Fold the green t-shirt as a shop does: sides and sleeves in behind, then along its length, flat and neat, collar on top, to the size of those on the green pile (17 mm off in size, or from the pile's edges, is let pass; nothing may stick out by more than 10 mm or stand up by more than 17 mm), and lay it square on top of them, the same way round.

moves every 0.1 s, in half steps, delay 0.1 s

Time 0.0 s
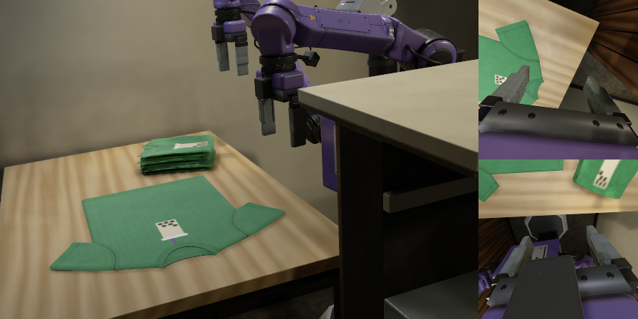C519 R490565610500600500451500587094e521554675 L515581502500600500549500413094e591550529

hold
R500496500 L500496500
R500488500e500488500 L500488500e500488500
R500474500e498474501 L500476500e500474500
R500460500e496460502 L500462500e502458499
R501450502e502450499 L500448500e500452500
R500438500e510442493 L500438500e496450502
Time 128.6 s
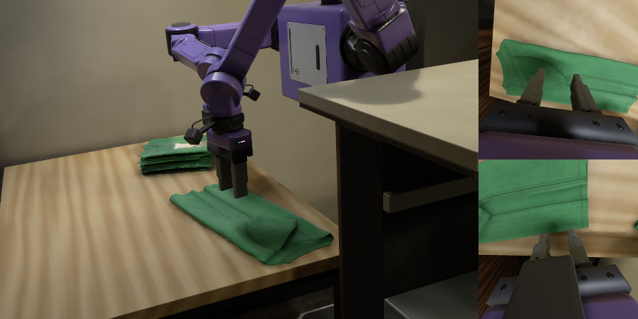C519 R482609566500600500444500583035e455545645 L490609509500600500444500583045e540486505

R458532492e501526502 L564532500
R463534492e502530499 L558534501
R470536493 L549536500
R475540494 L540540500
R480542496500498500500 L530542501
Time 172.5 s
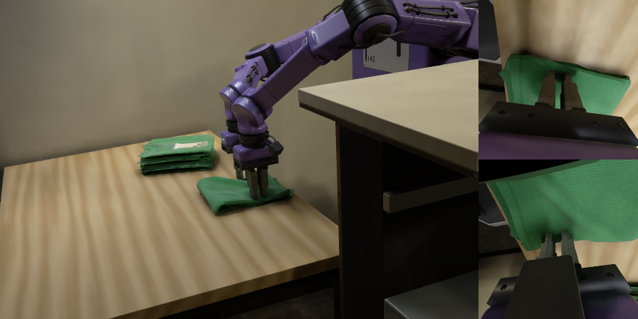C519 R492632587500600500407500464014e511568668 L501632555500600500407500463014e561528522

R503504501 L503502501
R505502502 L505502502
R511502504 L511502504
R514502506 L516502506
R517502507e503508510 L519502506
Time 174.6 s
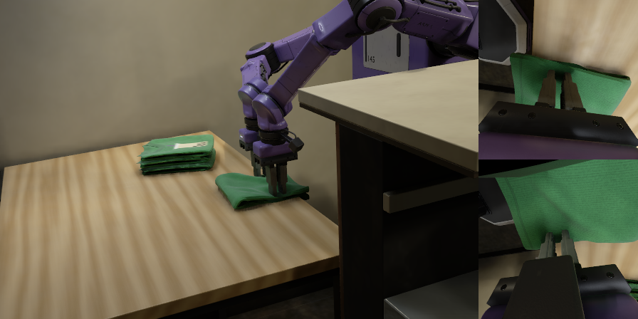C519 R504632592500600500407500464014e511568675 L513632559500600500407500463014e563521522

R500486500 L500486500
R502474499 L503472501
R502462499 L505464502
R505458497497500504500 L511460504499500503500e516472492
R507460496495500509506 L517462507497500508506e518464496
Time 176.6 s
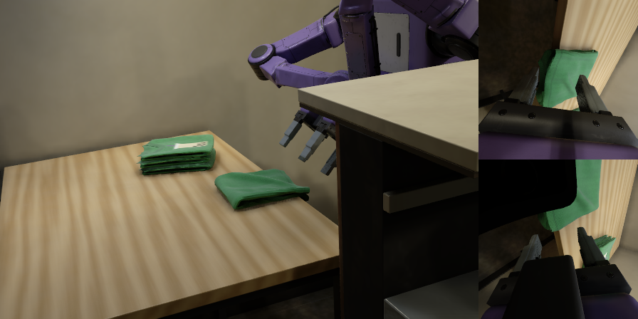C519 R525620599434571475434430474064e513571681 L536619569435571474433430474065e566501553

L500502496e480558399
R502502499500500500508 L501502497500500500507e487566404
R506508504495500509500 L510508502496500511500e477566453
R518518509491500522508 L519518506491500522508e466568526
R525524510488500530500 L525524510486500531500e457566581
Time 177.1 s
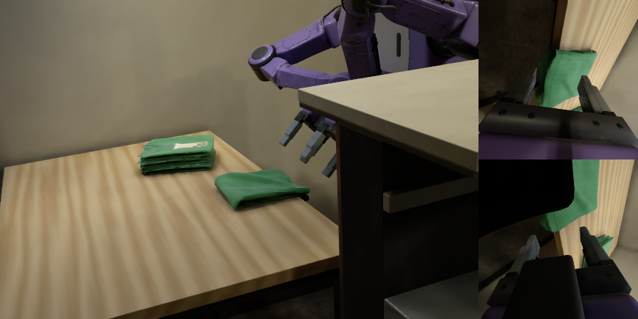C519 R525621599432569474436427475077e514571681 L537620569433569473436427475077e561515534

R525524510488500530503 L521524512487500533503e462570585
R517520507490500525500 L518520509491500527500e473568558
R513518505494500519500 L513518505494500519500e482560531
R510512502497500512500 L508510503496500511500e491540513
R504506500
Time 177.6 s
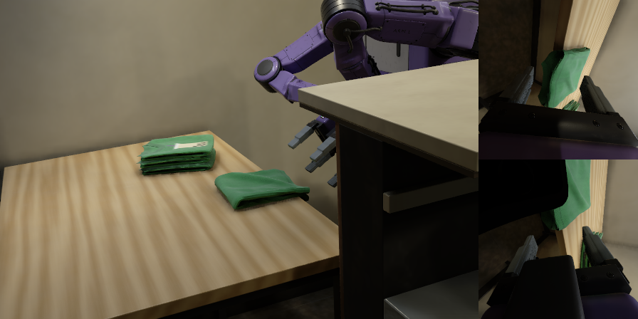C519 R530625600420552469452414481080e518580678 L541625571420552469452414481080e553530548

hold
L500500500
hold
hold
hold
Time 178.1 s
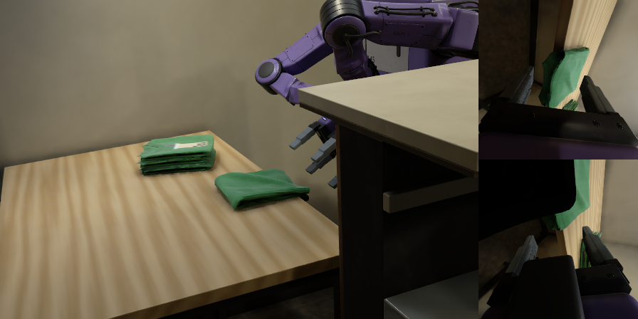C519 R530626600419550469453414481080e518582678 L542626571420550468453414481080e553532548

L501500502e500510491
Le501538448
Le508570407
Le518592387
Le533600386
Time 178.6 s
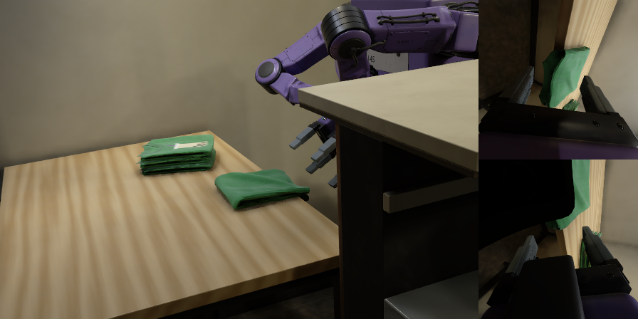C519 R530626601419550469453414482080e518582678 L542626572420551468453414481080e553538540

Le546608384
Le563624383
L501500497499502503500e563602416
Le567594432
R501500502498500501500 Le570586443
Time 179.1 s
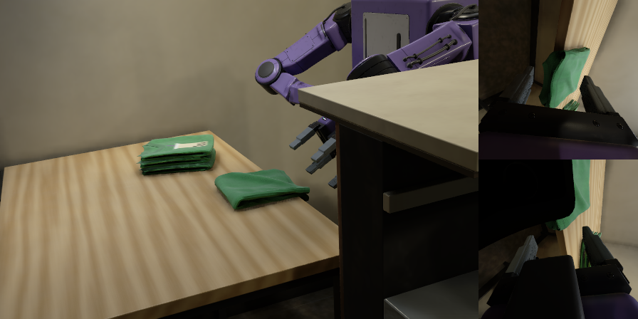C519 R530626600419550469453414481080e518582678 L542626571420551468453414481080e563560518

Le568574456
Le547550473
hold
L500500500
hold
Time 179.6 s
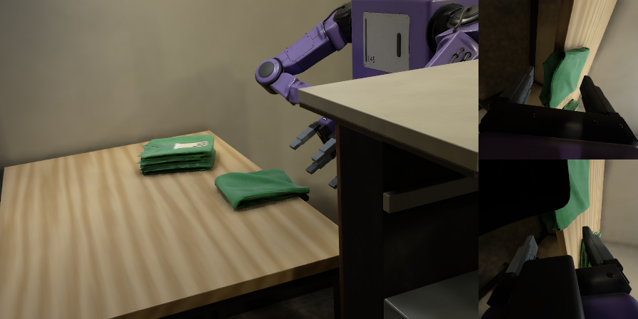C519 R530626600419550468454413482080e518582678 L542626571419550468453413482080e575574509

hold
hold
R500502500500500504500 L500502500499500503500
R498506501497500508504 L499506498497500508504
R497512499494500516500 L500512496494500516500
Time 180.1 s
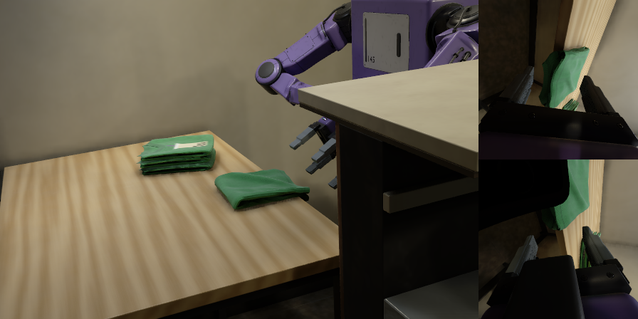C519 R530626601419549468455413482080e518582678 L542626571419549468454413482080e575574509

R497516499492500520504 L500516496491500522504
R497520499489500528500 L499520494489500528500
R496520500487500533503e512520479 L498522492486500531503
R495522503486500536500e511520472 L496522493486500536500
R494520501486500536503e513520472 L497520495486500536503
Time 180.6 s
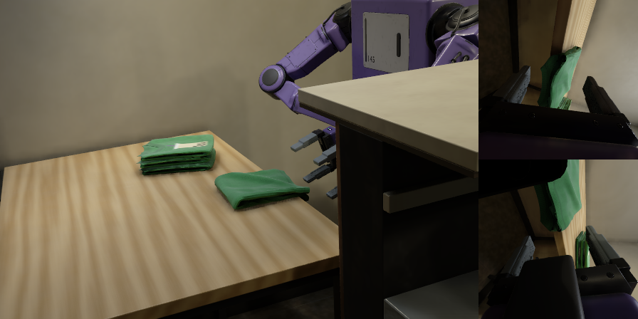C519 R529630601411530466472404489091e521586675 L541630570411530465472405489091e577581512

R496520500486500536500 L496518495486500536500
R495518498486500536500 L496518495486500536500
R492518497486498536500 L491518495486500536500
R484516494486498536500 L486516494486502536500
R475510490485498534500 L473510491485502534500
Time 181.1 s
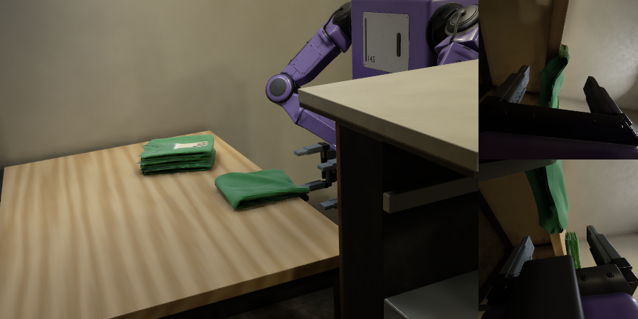C519 R528634600407500464500400500094e525592671 L540634568407500463500400500094e583591516

R464502486487500533500 L465504488487500533500
R459494484491500527500 L458496483489500528500
R456490483494500519500 L456490483492500520500
R462488485495500509500 L463488484
R472488489 L472486489
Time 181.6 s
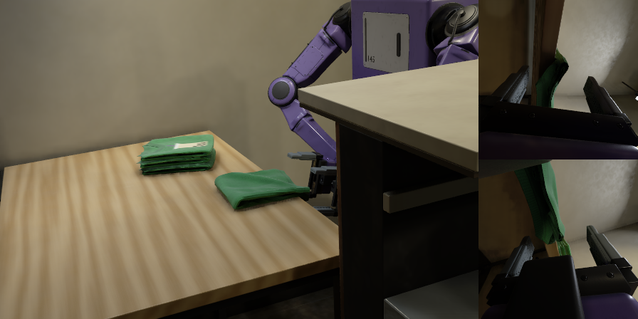C519 R519634597410477464522403508094e527594666 L531634565410476464522403509094e582594520

R484490494 L486490494
hold
hold
hold
R497496499 L497496499
R496492497500500500496 L495490498500500500496
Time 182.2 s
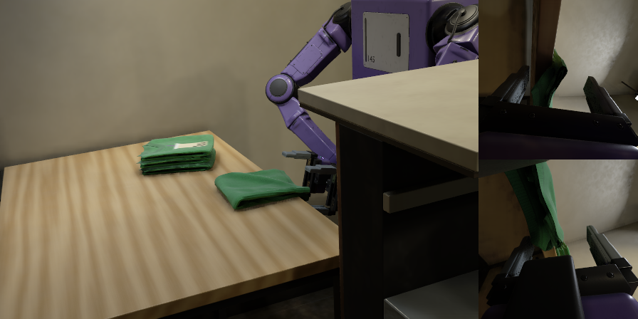C519 R516632596410476465522403509094e525592665 L529633564410476464522403509094e580591520

R497488499 L495488498
R500490500500500500494 L497490499500500500492
R503490501 L503490501
R503490501501500502495 L505490502500500500496
R505488502500500500500 L505490502
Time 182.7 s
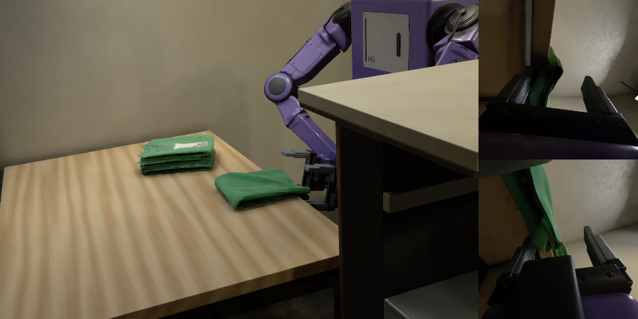C519 R516630596410476465522403509080e524591665 L528630564410476464522403509080e579590519

R505490502502500499494 L505490502502500499493
R505490502501500497500 L505490502
R503492501501500497495 L505490502501500497496
R501492502501500497500 L503492501501500497500
R500492500502500495495 L500492500502500495495
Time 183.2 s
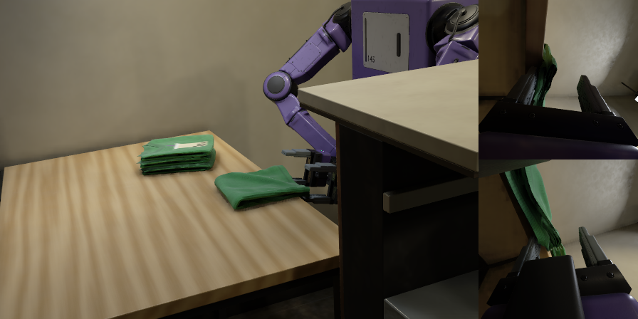C519 R517628596409477464521403508069e523590666 L529628564409477464521403508069e580589518

R497494499 L497496499502500495500
R497496499502500495500 L497496499502500495500
R497498499 L497498499
hold
hold
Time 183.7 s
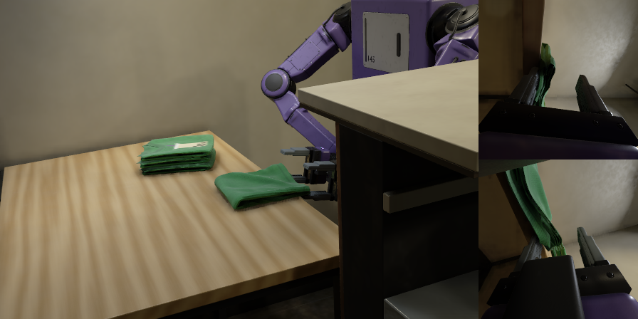C519 R517627596409481464518402507064e522588666 L529627564409481464518402507064e579587517

hold
R495502498502500495494 L495502498502500495494
R491504495504500489488 L489504496504500489487
R487506495506500486500 L487506495506500486500
R487506495506500486494 L487506495506500486494
R487508495506500486500 L488508495506500486500
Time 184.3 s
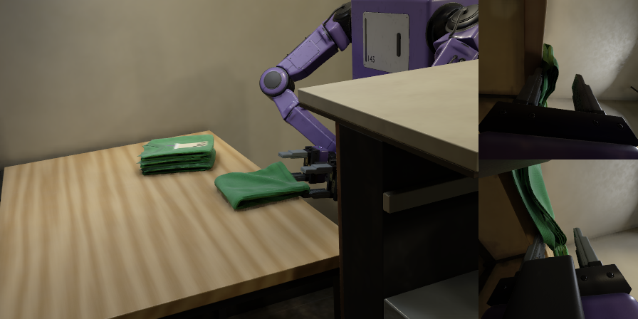C519 R515628595408486464513401505052e520586665 L528628564408486464513401505051e577585516

R491508495505500487492 L489508496505500487492
R494510496504500489500 L492508497
R495510498504500494490 L495510498502500495492
R497512499501500497490 L497512499
R498512501499500498490 L499512498501500497492
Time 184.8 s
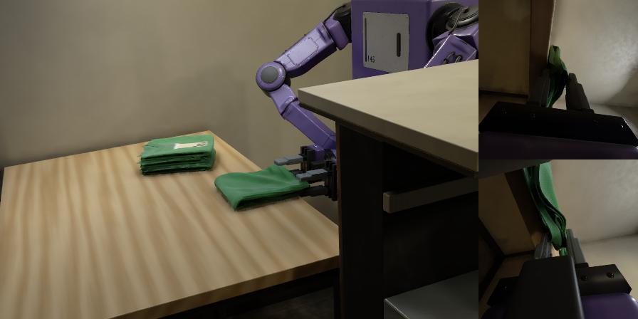C519 R513630595407496463504400501028e518582664 L525630563407495464504400502029e574581516

R500512500499500498490 L500512500
R500510500500500500494 L500510500500500500490
R500510500 L500512500500500500490
R500510500500500500491 L500510500500500500494
R500508500 L500508500500500500494
